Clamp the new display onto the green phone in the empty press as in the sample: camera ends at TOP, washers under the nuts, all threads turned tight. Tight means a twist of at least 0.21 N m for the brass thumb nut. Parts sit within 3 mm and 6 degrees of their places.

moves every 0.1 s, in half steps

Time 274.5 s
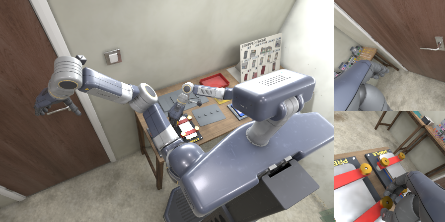C553 R524755417500600500441500419019t515530623i524565625m506563624r490541564l479539558e611695423 L412641352500600500598500482096t515512623i521394624m504394625r487393622l472396602e482645371

R504498497500514500500r500500497l501501497
R502498496500530500500i498485495m500488495r500500497
R502498496502550501500i498485495l500500498e546508497
R504498497502566501500t506528489r500500497l500500498
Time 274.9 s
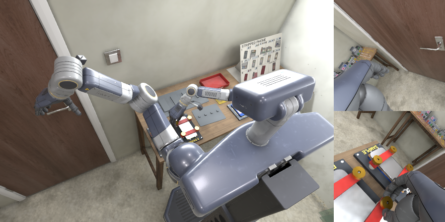C553 R525755417500600500420501439017t511531623i524563624m506563624r490541561l479540555e617697423 L413641352500600500598500482096t515512623i521394624m504394625r487393622l472396602e482645371

R503500499500578500500t508528489m499487495l500500498
R503500499500584500500e547526480
R501500498500584500500t511528489m499486494r500501497l500501498e534544470
R500500500500584500500
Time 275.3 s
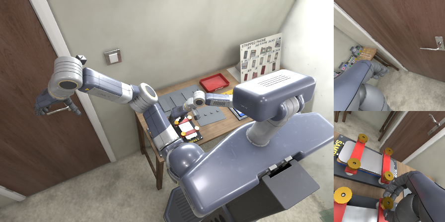C553 R525755416500600500400500497017t509531623i524562624m506564624r490541558l479540552e628702419 L413641352500600500598500482096t515512623i521394624m504394625r487393622l472396602e482645371

R502500501500580500500
R500500500500574500500t513528489r499501499l500501499
R500498500500564500500
R502498501500552500500t515529489r499501499l500501499
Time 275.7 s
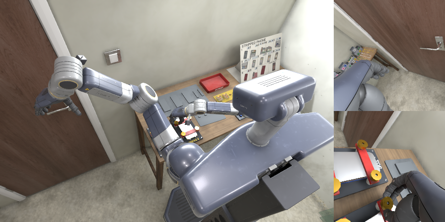C553 R524755416500600499411500546017t508531623i524562624m506564624r490542556l478541551e627712412 L413641352500600500598500482096t515512623i521394624m504394625r487393622l472396602e482645371

R502498501500544500500
R502498501503540499500
R502498501503538499500t516529488m499485494r500501500
R499500497500536500500t517529488i496486495m500488495e470512493
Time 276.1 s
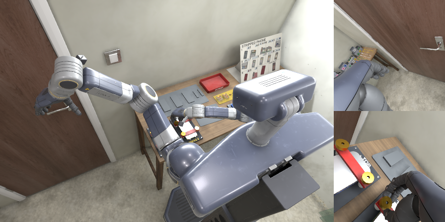C553 R525755417500600500428500570015t509532623i525563625m505560624r490543556l478542551e622717408 L413641352500600500598500482096t515512623i521394624m504394625r487393622l472396602e482645371

R499500497500538500500
R499498497500538500500
R499500497500538500500t518529487i496484494m500490495
R494500493500536500500t517529487m500494497
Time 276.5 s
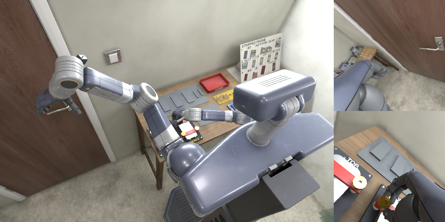C553 R526755418500600500451499587013t510532623i523563625m506557622r490543556l478542551e616720405 L413641352500600500598500482096t515512623i521394624m504394625r487393622l472396602e482645371

R493498492498536499500
R493498492498536499500e459498498
R490498493500536500500t508528489i498484495m499492497e459494498
R490498493500536500500e458496496
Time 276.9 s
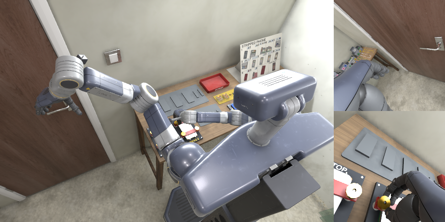C553 R526755418500600500477500597007t505537621i524563625m506554621r490543556l478542551e609720404 L413641352500600500598500482096t515512623i521394624m504394625r487393622l472396602e482645371

R490498493500536500500t510526490e457498493
R493498492500536500500t513510497i499493498m500501500r500499502l501499502e457496493
R493498492500530500500t512491503i499505500m501513503r500498506l501498505e462496496
R493498492500516500500t511480505i500511501m501519504r501496507l501497506
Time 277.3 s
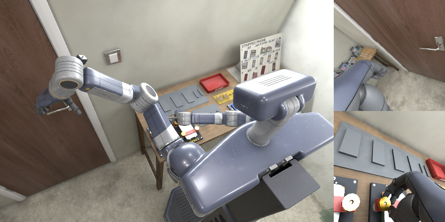C553 R526755417500600501501499600008t503539620i523564625m506560623r490541560l479540554e601720402 L413641352500600500598500482096t515512623i521394624m504394625r487393622l472396602e482645371

Rt513478505i500512501m501518503r500499507l501498506
Rt515478504m500509501l500499504
R497500496498500499500t508489501i500503500m500503500r500501503
R503500499t501499500
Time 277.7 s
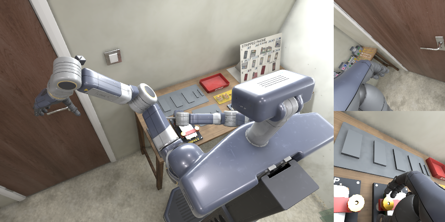C553 R524755416500600500502500600043t518516625i524574626m506574625r490540565l478539559e600720402 L412641351500600500598500482096t515512623i521394624m504394625r487393622l472396602e482645370

R504496500500498500500t498503500i500499500l500500501
R505484498500494500500t497505500
R507474494500482500500
R506476492500454500500
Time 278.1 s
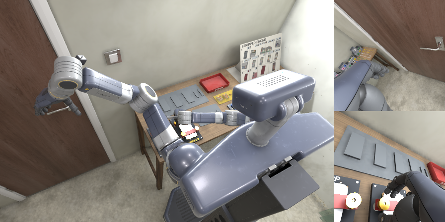C553 R525751416500600500490500600038t515520625i524573626m506574625r490541566l478539560e601720403 L412641352500600500598500482096t515512623i521394624m504394625r487393622l472396602e482645371

R508484488500430500500e564496519
R509486485500422500500e573492519
R511488485500422500500e572488516
R512490484500422500500e570484515
